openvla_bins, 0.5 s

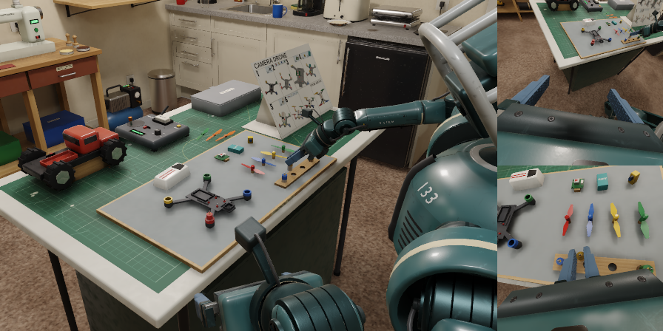R 129 -18 1279, -66 50 56, 36 -45 82, 15. L -3 164 541, -28 14 95, 94 -14 30, 110. Base. Camera 674, 1 -87 -48

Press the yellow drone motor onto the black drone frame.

51 129 94 127 105 115 1 128 128 128 128 128 128 255 128 128 128
